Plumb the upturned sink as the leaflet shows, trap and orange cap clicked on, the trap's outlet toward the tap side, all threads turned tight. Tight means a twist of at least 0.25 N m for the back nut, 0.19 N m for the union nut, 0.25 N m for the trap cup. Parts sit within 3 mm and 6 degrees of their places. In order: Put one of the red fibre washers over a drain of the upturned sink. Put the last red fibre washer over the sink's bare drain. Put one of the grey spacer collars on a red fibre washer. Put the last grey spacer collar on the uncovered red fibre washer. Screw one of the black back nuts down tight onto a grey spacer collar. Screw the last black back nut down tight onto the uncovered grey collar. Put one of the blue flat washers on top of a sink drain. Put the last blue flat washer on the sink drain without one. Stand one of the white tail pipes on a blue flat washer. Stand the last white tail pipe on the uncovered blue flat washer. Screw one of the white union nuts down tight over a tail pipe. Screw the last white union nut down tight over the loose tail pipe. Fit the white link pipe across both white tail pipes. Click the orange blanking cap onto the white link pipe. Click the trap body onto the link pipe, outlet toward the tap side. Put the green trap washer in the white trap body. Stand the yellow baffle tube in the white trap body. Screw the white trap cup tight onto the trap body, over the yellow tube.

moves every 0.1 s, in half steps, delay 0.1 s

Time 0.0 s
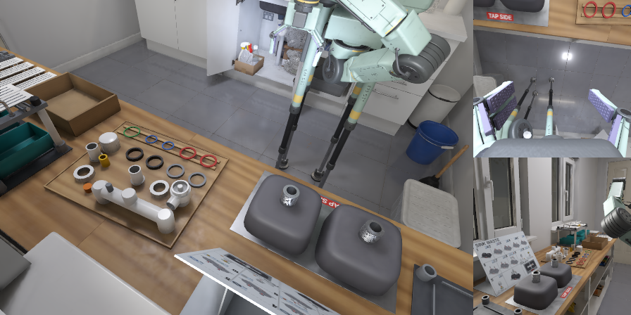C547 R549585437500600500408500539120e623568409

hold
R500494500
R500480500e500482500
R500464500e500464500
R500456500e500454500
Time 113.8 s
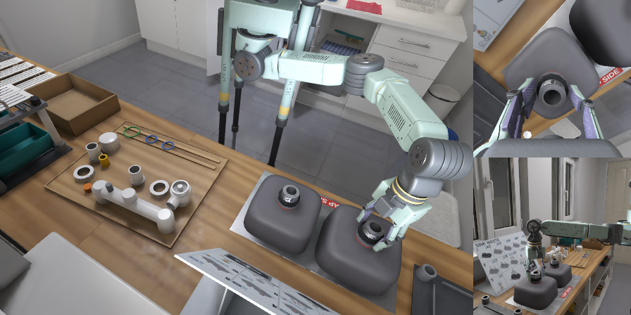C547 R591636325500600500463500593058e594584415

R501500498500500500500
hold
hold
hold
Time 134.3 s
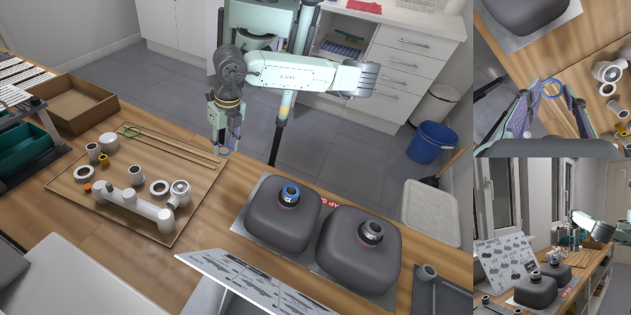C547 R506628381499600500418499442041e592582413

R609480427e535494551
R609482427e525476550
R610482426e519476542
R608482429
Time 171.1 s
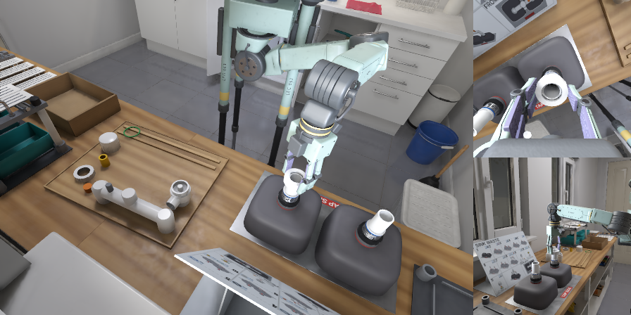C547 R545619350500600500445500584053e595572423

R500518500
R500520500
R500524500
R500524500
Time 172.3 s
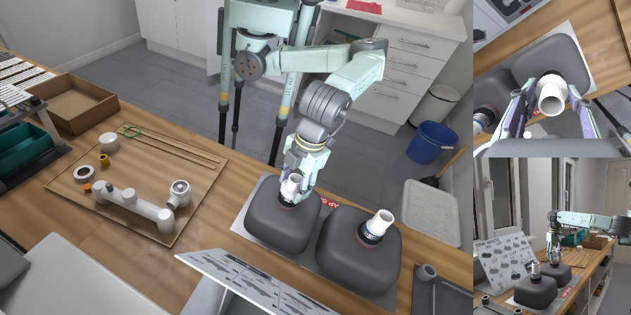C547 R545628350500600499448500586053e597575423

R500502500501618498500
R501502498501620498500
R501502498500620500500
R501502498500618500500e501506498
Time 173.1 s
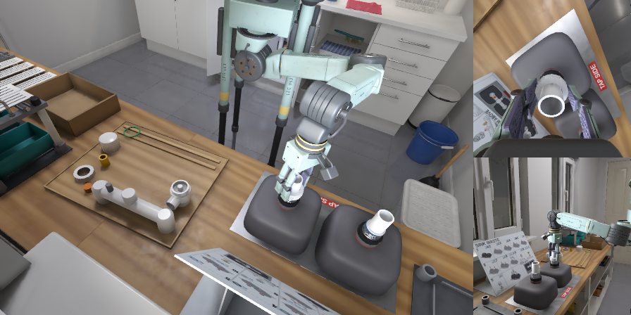C547 R545628350500600500596500527053e598583421

R501502498498618499500
R500500497498618499500e499494502
R500500497500622500500e497490500
R500500497500622500500
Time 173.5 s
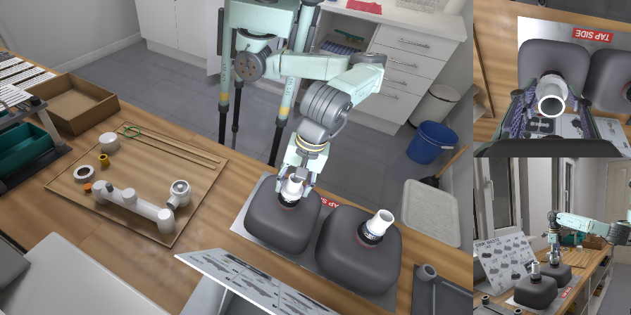C547 R545628350500600500589500454053e598583421

R500500497498620499500e500498500
R500500497498620499500e499490502
R498500499500618500500
R498500499500622500500e500500500
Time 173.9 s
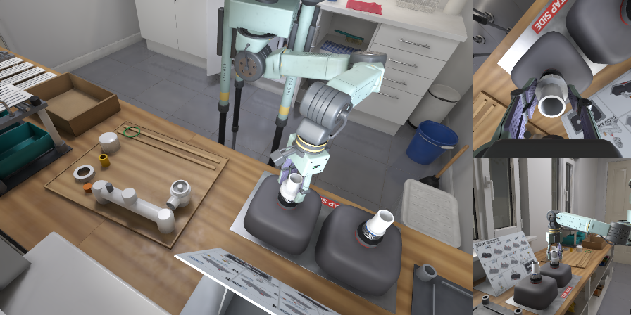C547 R545628350500600500521500402053e598583421

R498500499499618502500e499494502
R498500499499616502500
R498500499500620500500e500496503
R500500500499622502500e499492502
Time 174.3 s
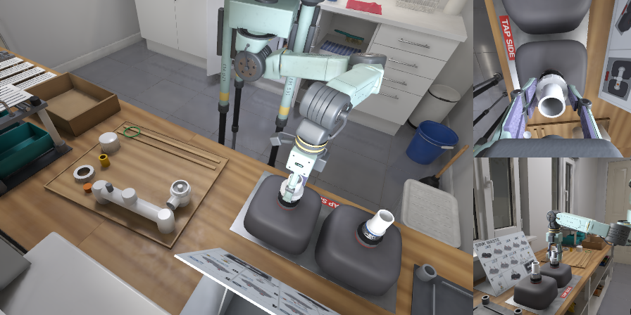C547 R545628349500600500438500421053e598584421

R500500500499618502500
R500500500499620502500e503510500
R500500500499618502500e500494503
R500500500499610502500
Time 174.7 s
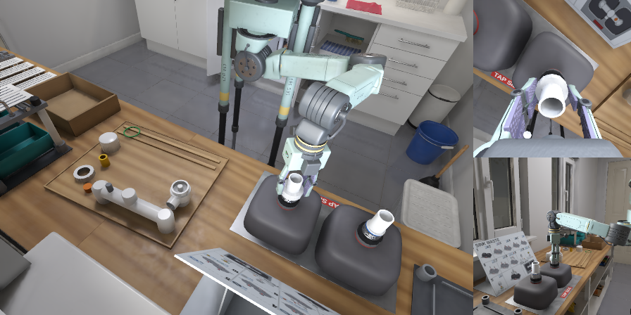C547 R545629350500600500400500497053e598584421

R500500500499570502500
hold
hold
hold
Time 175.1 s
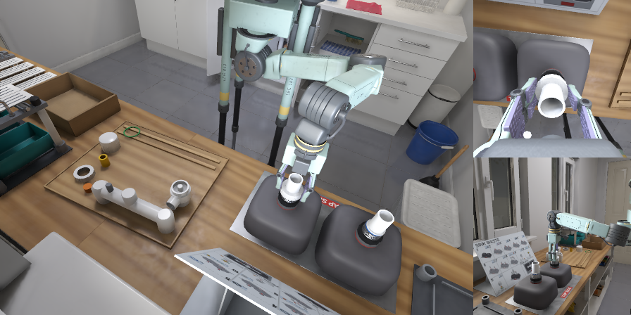C547 R545629350500600500408500538053e598584421

R500500500500500500510
hold
hold
hold
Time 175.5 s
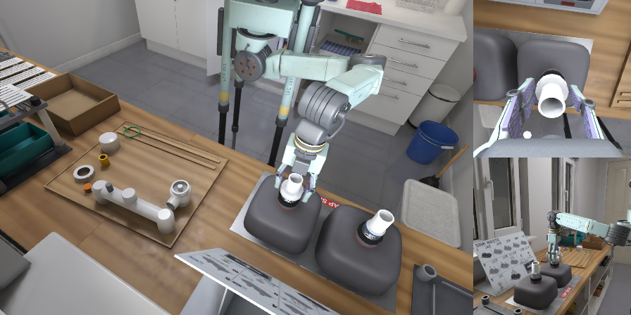C547 R545629350500600500408500538064e598584420

R500500500499476502500
R500500500499434502500
R502500501500402500500
R502500501502394501500e495468509
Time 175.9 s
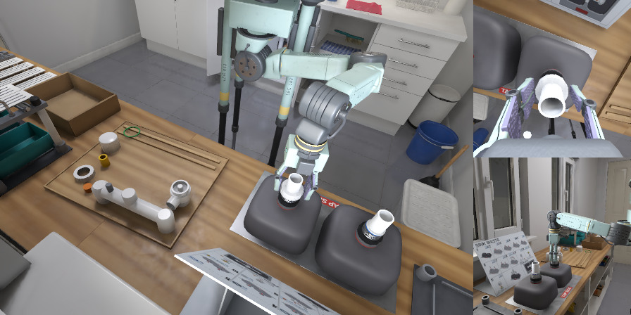C547 R545629350500600500400500498064e598582422

R500500500502390501500
R501498498500390500500
R500500500500390500500
R500500500500392500500
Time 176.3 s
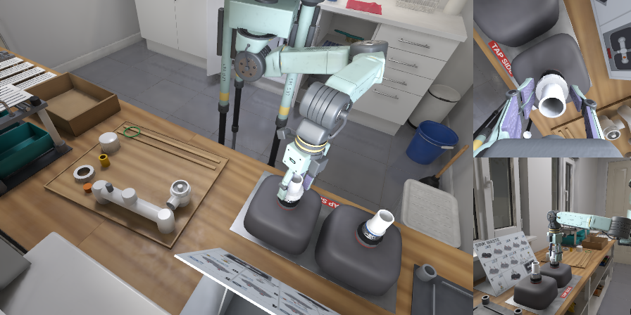C547 R545629350500600500432500427064e597575423

R500500500500392500500e495478506
R500498500500394500500e500498500
R500500500500390500500
R500502500500390500500e503508500
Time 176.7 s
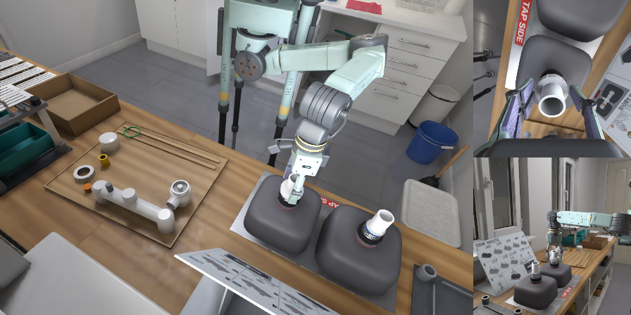C547 R545629350500600500505500400064e596572424

R500500500500392500500
R500500500500390500500e502502501
R500500500500390500500e503506500
R500500500500392500500
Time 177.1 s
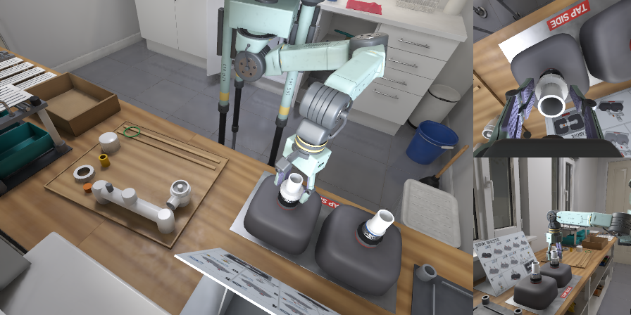C547 R545629350500600500568500427064e596572424

R500500500500390500500e502500501
R502498501500390500500e502502501
R500500500500392500500e502502501
R500500500500392500500e501506498
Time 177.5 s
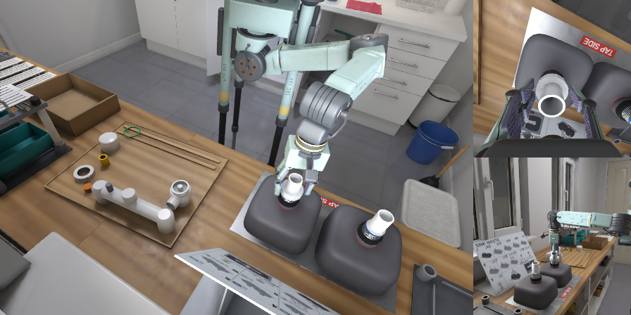C547 R545628350500600500600500498064e596573424

R500500500500390500500
R500502500500390500500e500500500
R500500500500418500480e503510497
R500500500500458500500
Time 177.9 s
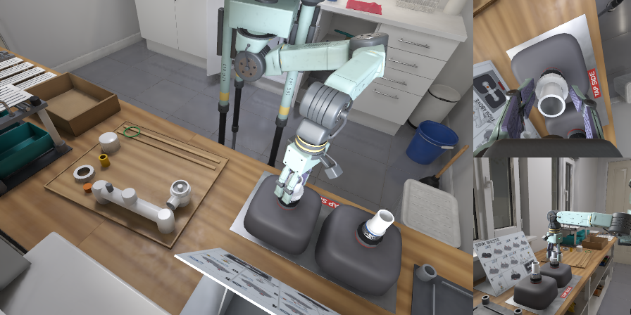C547 R545629350500600500568500573063e596573424

R500500500
hold
hold
hold
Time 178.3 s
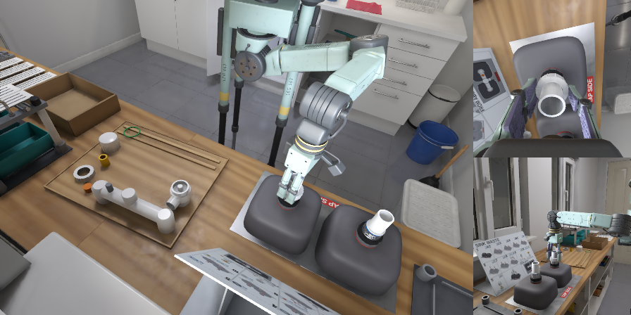C547 R545629350500600500564500577054e596573424

hold
hold
R499500502500524500500
R499500502500568500500
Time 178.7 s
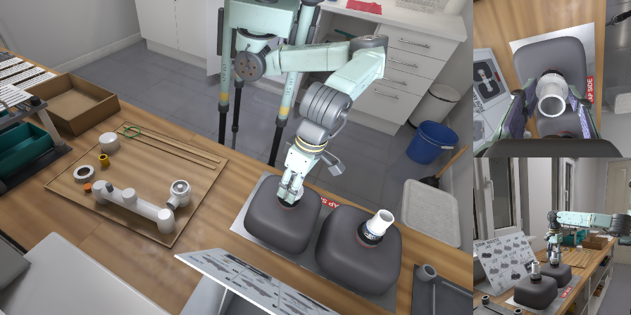C547 R545629350500600500569500573053e596574424

R499500502500598500500
R500500500500610500500
R500500500500612500500
R500500500500610500500
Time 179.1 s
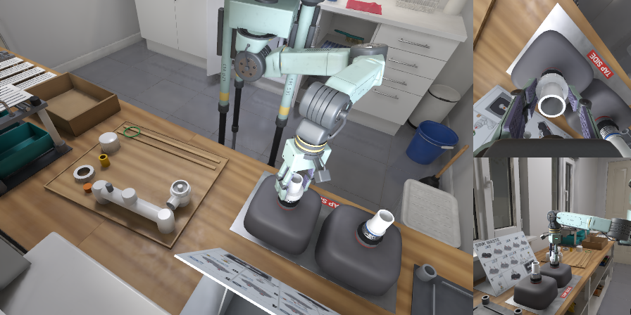C547 R545629349500600500599500515053e597578423

R500500500500608500500
R502500501500610500500
R502500501500608500500e500500500
R502500501500608500500
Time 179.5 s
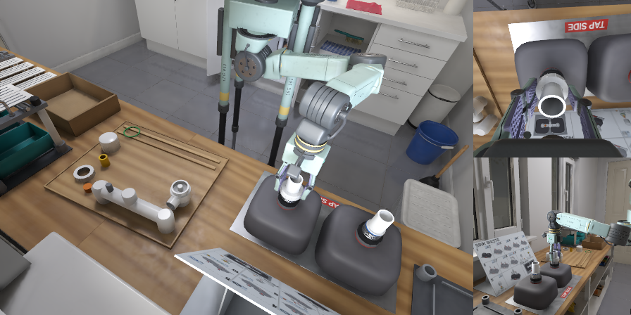C547 R545629350500600500579500438053e598584421

R502500501500608500500
R502500501500610500500e499492502
R503500500498608499500
R503500500498608499500
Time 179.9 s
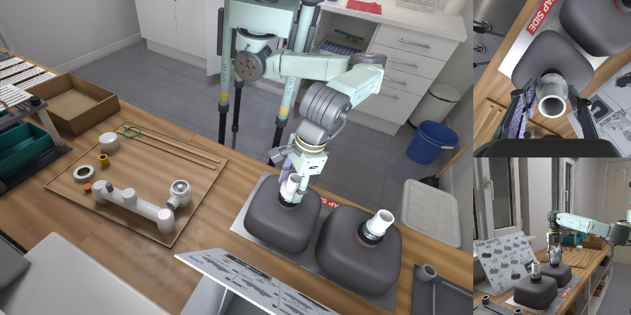C547 R545629350499600500510500401053e598584421

R501500498498610499500e499494502
R501500498498610499500e499486504
R501500498498608499500
R501500498500610500500e500504497
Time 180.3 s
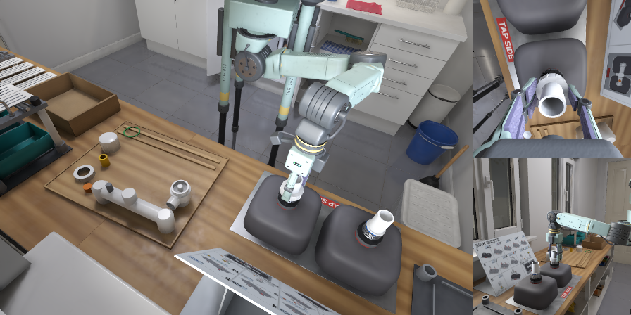C547 R545629350500600500428500431053e598584421

R501500498500608500500e499492502
R501500498498608499500
R501500498498612499500
R500500497500612500500
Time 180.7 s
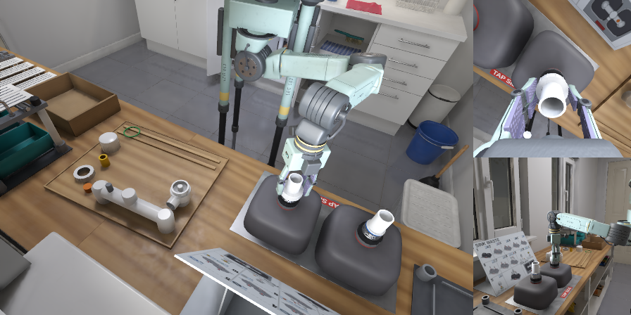C547 R545629350500600500400500493053e598584421

R500500497500586500500
R500500497499544502500
hold
hold
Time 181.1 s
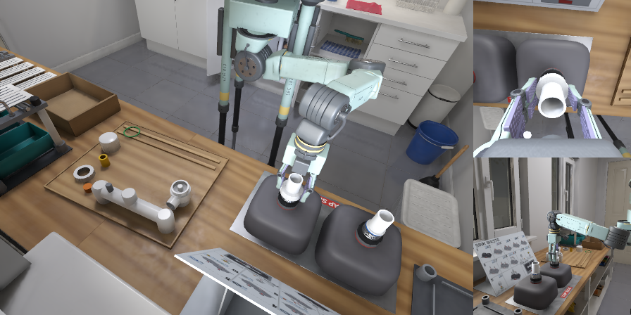C547 R545629350500600500409500542053e598588420

R500500497500500500511
hold
hold
hold
